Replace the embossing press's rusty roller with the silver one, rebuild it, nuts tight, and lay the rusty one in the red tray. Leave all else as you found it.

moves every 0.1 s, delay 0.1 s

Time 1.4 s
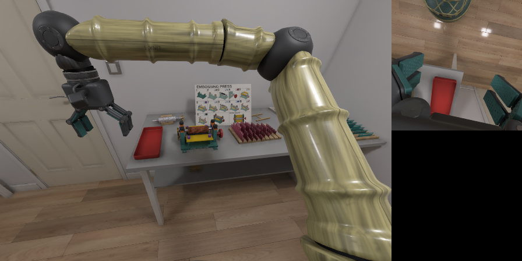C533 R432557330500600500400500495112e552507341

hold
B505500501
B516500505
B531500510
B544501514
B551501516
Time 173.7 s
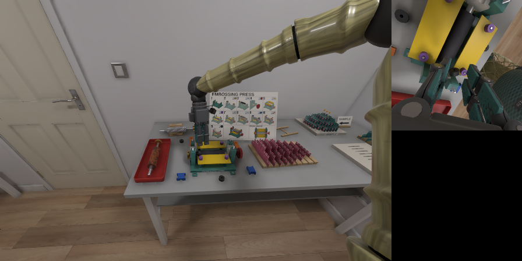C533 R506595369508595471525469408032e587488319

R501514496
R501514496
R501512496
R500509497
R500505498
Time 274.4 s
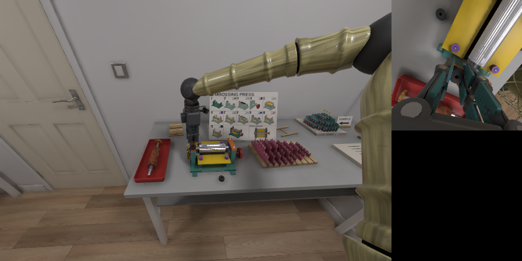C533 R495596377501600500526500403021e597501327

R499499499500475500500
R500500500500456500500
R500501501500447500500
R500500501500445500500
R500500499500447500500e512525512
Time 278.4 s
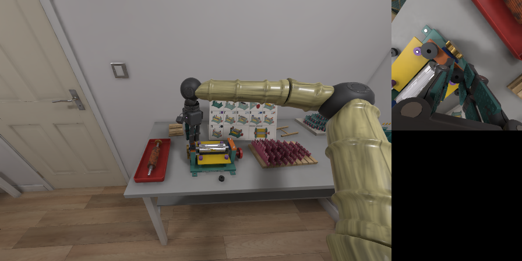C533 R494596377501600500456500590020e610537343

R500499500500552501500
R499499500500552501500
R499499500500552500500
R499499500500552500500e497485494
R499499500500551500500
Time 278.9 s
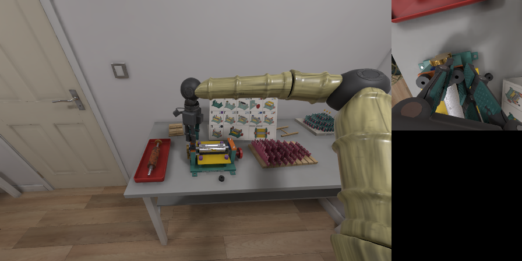C533 R494596377501600500552500586020e608527340

R499499500500551500500
R499499500501552500500
R499499499501552500500e495482492
R499499499501552500500
R499499499500552500500
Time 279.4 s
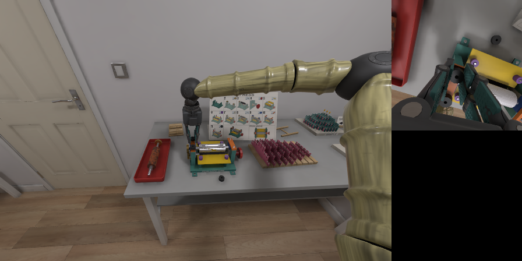C533 R494596377501600500600499504020e606518336

R499499499500553500500
R499499499501554500500
R499499499501555500500
R499499499500554500500e487477488
R499499499500536500500
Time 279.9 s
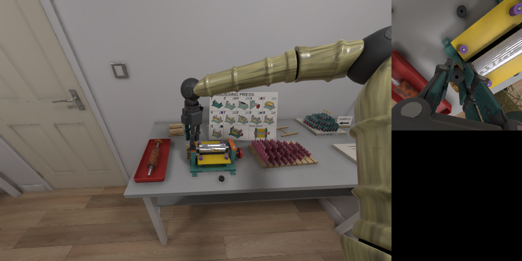C533 R494596377500600500555500417020e600505330

R499499499500514500500
hold
hold
R499499499500498500514
R499499499500494500500
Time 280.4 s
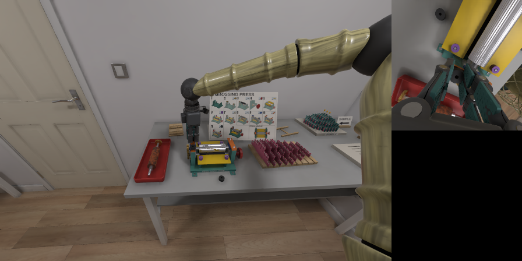C533 R495596377500600500525500403020e598501327

R499499500500475500500
R500500500500455500500
R500501501500447500500
R500500500500446500500e513526513
R499500499500447500500
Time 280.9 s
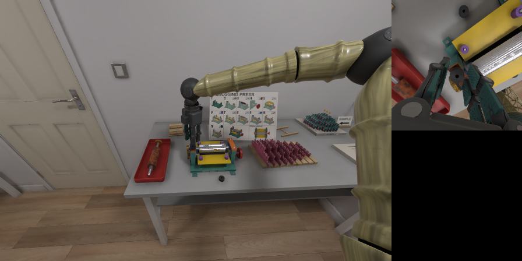C533 R494596377500600500581500441034e603512333

R500501500500448500500
R500500500500448500500
R500499500500448500500e507522509
R500500500500448500500
R500501500500448500500
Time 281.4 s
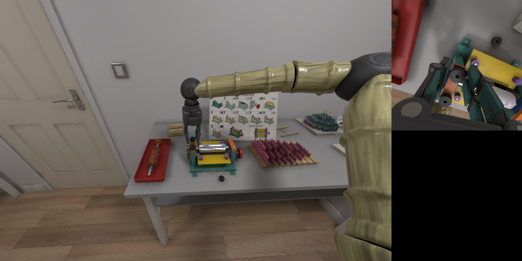C533 R494596377500600500596500526034e607521337

R500500500500449500500
R499500500500448500500e504519508
R500500500500448500500
R500501500500448500500
R500500499500448500500
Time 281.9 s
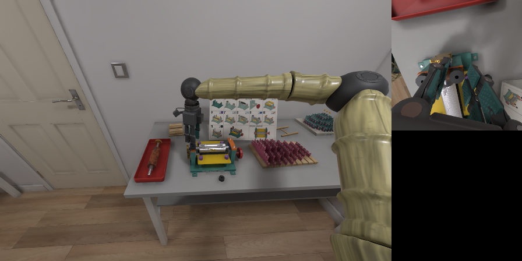C533 R494596377500600500530500595034e609531341

R499499499500449500500e502517506
R500500500500449500500
R500501501500448500500
R500500500500448499500
R499500499500449500500e500515506
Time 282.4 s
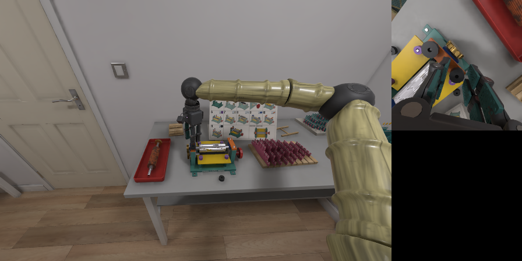C533 R494596377500600500436500577034e610539344

R499500500500448500500
R500500500500448500500
R500500499500449500500e500514504
R499500500500448500500
R500500500501448500500
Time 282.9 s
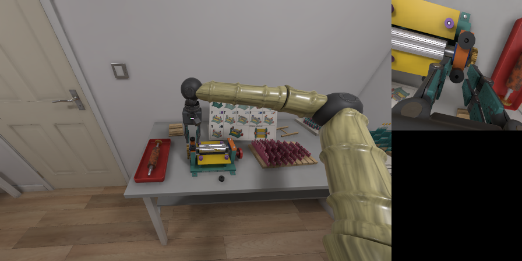C533 R494596377500600499402500479034e611548347

R500500500501448500500e499513504
R499500499500453499466
R499501500500489499500
R499500500500529500500
R500499499500548500500e501491497
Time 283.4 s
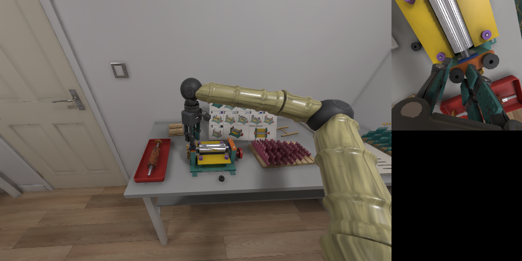C533 R494596376501600500434500425022e610552348

R500499499500552500500
R500499499500553500500
R500499499500553500500
R500499499500552500500e501488496
R499499499500552500500
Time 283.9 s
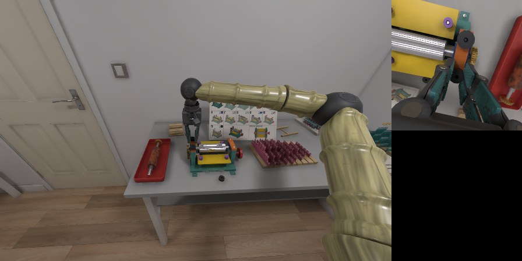C533 R494596377501600500401501511020e610545346

R499499499500552501500
R499499499500552501500e500487495
R499499499500552500500
R499499499500552500500
R499499499500552500500e499485494
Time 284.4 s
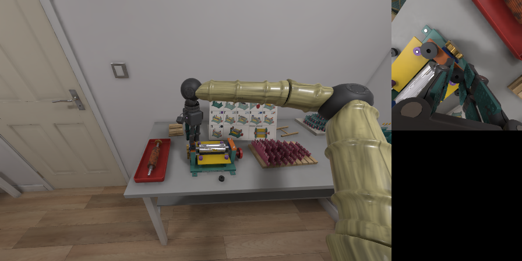C533 R494596377500600500456501590020e610538344

R499499500500552500500
R499499500500553500500
R499499500501552500500e497484494
R499499500501551500500
R499499500500552500500
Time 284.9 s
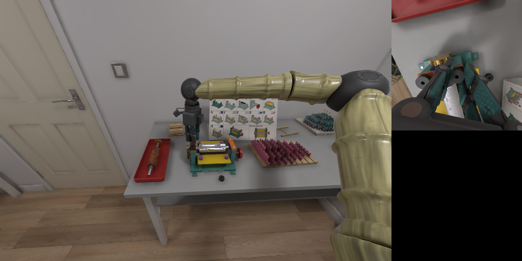C533 R494596377500600500551500586020e609529340

R499499500500553500500
R499499500500552500500e494482493
R499499500500552500500
R499499500500551500500
R499499500500552500500
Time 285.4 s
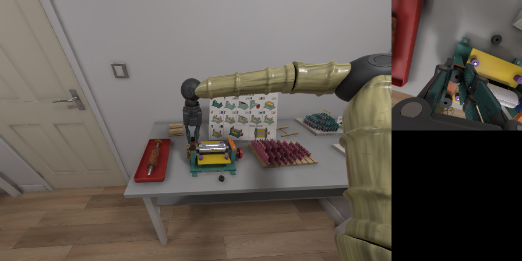C533 R494596377500600500600500503020e606519336

R499499500500552500500e491480491
R499499500500554500500
R499499500500555500500
R499499500500552499500
R499499500500535499500e491485492
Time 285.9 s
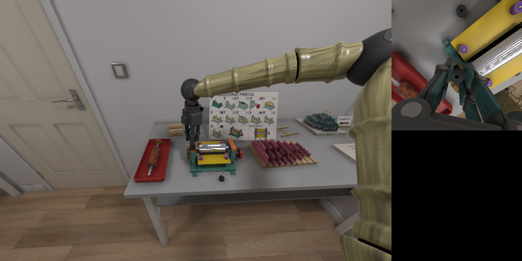C533 R494596377500600500555500416020e601506330

R499499500500514500500
hold
hold
R499499500500499500514
R499499500500494500500
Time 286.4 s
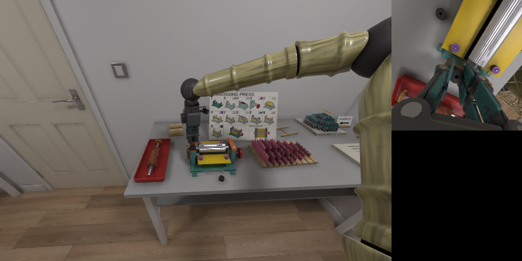C533 R494596377500600500526500403020e599503328

R499498500500475500500
R500499499500456500500
R501501500500448500500
R500501500500446500500
R500500500500446499500e510525512
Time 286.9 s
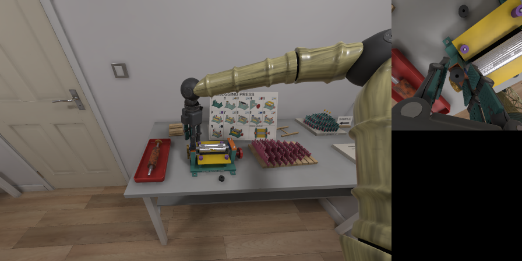C533 R494596377500600500574500432035e602509332

R500500500500447500500
R500500500500448500500
R500500500500449500500
R499500499500448500500
R500500500500448500500e506521509
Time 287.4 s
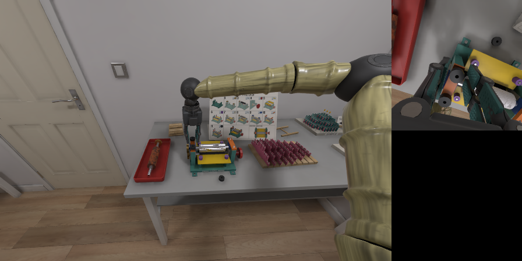C533 R494596377500600500596500526035e607521337

R500500500500449500500
R499501500500449500500
R499500500500449500500
R500499500500449500500e504517506
R500500500500448500500
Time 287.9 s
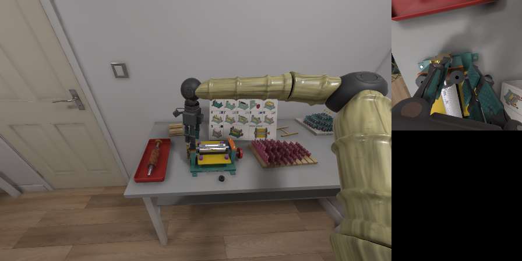C533 R494596377500600500530500595035e609531341

R500501500500448499500
R500500500500449499500e501516506
R500500499500449500500
R500501500500448500500
R500500500500447500500
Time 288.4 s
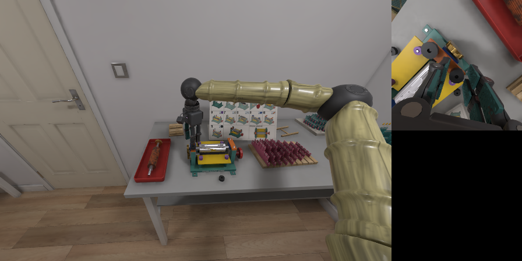C533 R494596377500600500430500571035e610542345

R499499500500448500500e500515505
R499500500500448500500
R500501500500448500500
R499500499500449500500
R499499499500449500500e499512504
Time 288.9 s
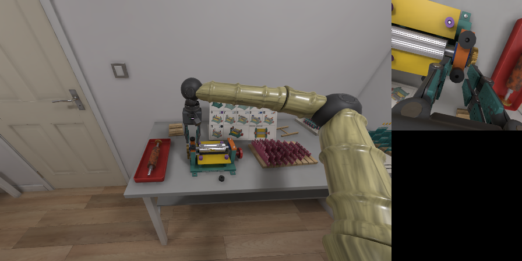C533 R494596377500600500401500488035e611548347

R500500500500448499500
R500501500500453500465e499513504
R500500500500488500500
R500500500501529500500
R499499500501548500500
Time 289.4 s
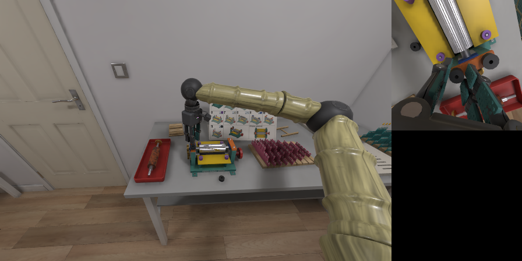C533 R494596377500600499429500429022e611552348

R500499500500553500500e499489497
R500499500500553500500
R500499500500553500500
R500499500500552500500
R499499500500552500500e498488497
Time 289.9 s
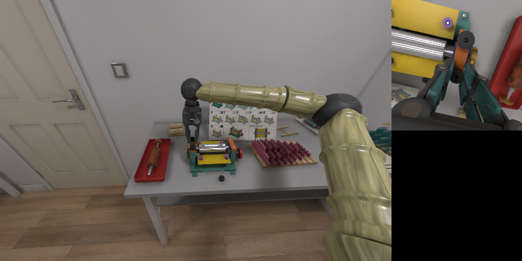C533 R494596377500600500401500511021e611546346

R499499500500552500500
R499499500500552500500
R499499500500551500500
R500499500500552500500e499486495
R499499500500552500500
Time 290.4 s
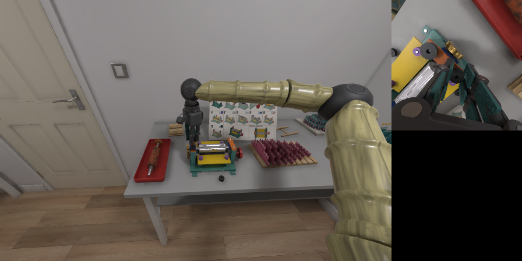C533 R494596377500600500465500594021e610537343

R499499500500552500500
R499499500500552500500
R499499500500552500500e498486494
R499499500500551500500
R499499500500552500500
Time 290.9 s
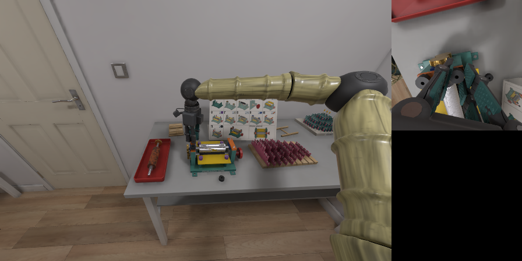C533 R494596377501600500551500586021e609529341

R499499500501552500500
R499499500501552500500e496482493
R499499500500553500500
R499499500500554500500
R499499500500555500500
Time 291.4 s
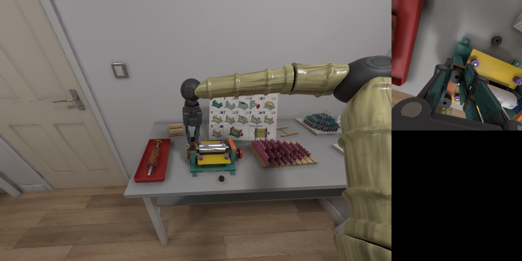C533 R494597377500600500600500496021e605518336

R499499499500556500500e491479490
R499499499501556500500
R499499499500558500500
R499499500500555500500
R499499500500537500500
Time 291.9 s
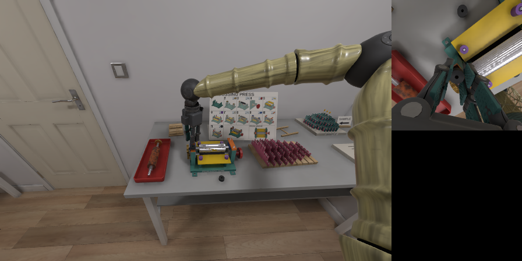C533 R494597377500600500556500417021e601508331

R499498500500515500500
R499498500500506500500
hold
hold
R499498499500502500512
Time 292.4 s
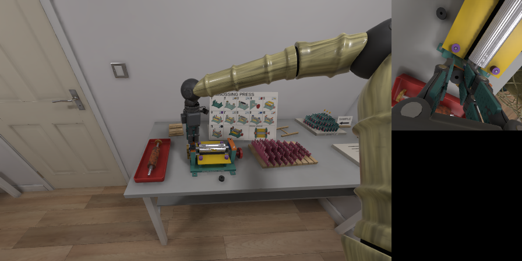C533 R494597377500600500528500404022e599503328

hold
R499499500
hold
hold
hold
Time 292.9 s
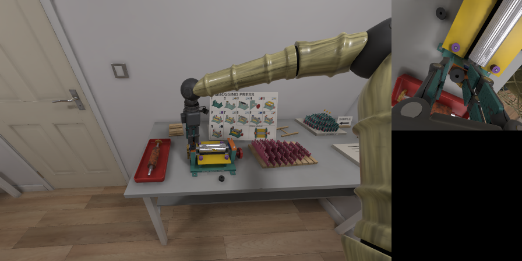C533 R494596377500600500526500403034e599503328

R500488499500498500500e503499498
R502476502500494500504e505498496
R510471511501485500500e511503497
R519473522500474500500e517512500
R527484532500469500500e520520505
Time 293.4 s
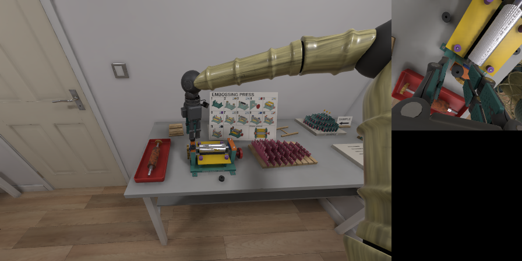C533 R497586380500600500542500409038e604505328

R531497536500468500500
R529515534500467499500
R524531529500467499500
R516542520501467500500
R511548513501467500500
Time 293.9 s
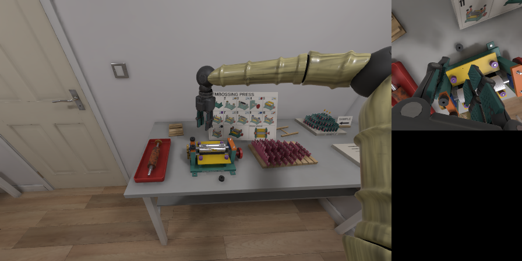C533 R511590396500600499584499446038e611517332

R506548506501468500500
R503547504500470500500e506531513
R501538502500477500500e504525510
R500527500501485500500e502516506
R500514499501492500500
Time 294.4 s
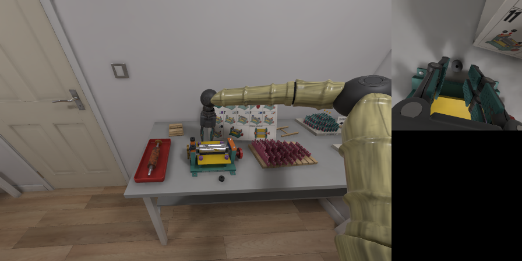C533 R514615400500600499600500499038e615533339

hold
hold
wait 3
R499499499
hold
hold
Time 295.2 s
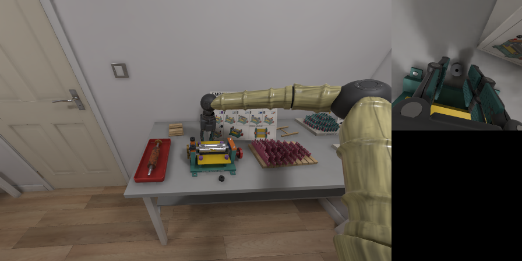C533 R514618400500600500600500506038e615535339

hold
R499504502
R499507503
R499510502
R500510500
R500508499
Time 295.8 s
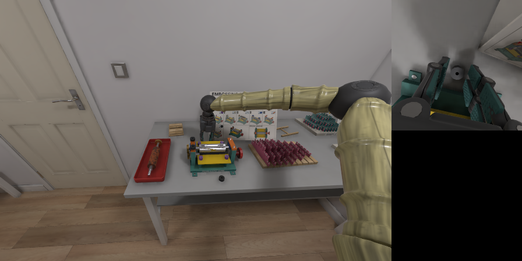C533 R514622401500600500600500506038e615537341

R500505500
hold
hold
R499500500500500500462
hold
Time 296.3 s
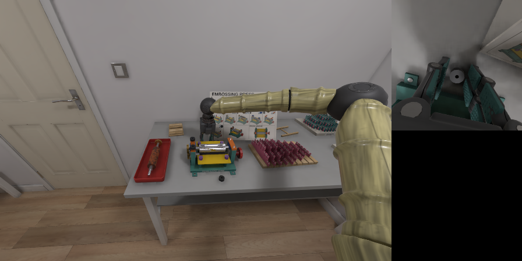C533 R514624401500600500600500506038e615537341

hold
hold
hold
hold
R500488499500491500500
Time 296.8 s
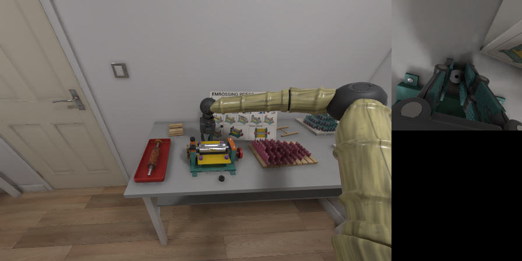C533 R514624401500600500600500506022e614537341

R500477499500480500500
R500472499500467499500
R500473500500456499500
R501473499500452500500e506503498
R502472498500451500500e507505498
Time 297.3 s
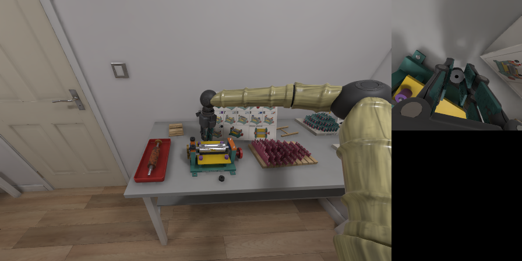C533 R514613401500600500586500552022e616535339

R503473498500451500500
R503473497500451499500
R504473496500450499500
R506473495500450500500
R509475493499451500500
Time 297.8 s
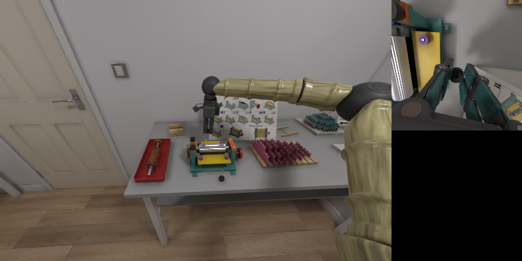C533 R516597399500600501508499600022e619536338

R512477491499449499500e512506495
R515482487500448499500e516509493
R519489484500448500500e520510490
R521494483500449500500e522512488
R522498482500448499500e522513488
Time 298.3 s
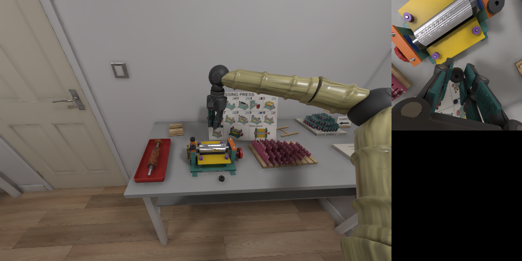C533 R523587393500600500422500563022e628540333

R522501482499448499500e522513487
R522501482499448499500e522514487
R522502482500449500500e521515486
R521505483500450500500e520515486
R517510486499455499500e516516490
